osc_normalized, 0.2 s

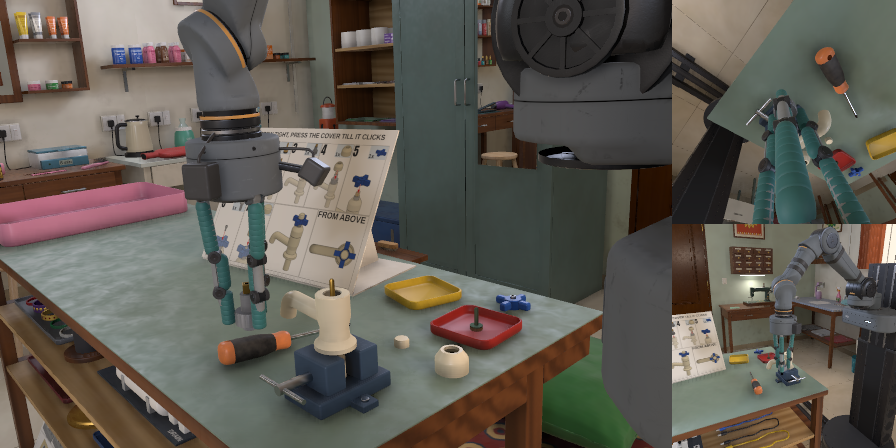R 594 97 109, 1 0 -100, 100 -9 1, 31. Base. Camera 24 435 365, 75 -62 -24, -65 -76 -6

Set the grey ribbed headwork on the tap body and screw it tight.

[-0.095, -0.105, 0.230, 0.004, -0.010, 0.276, 0.66, 0.000, 0.000, 0.000]
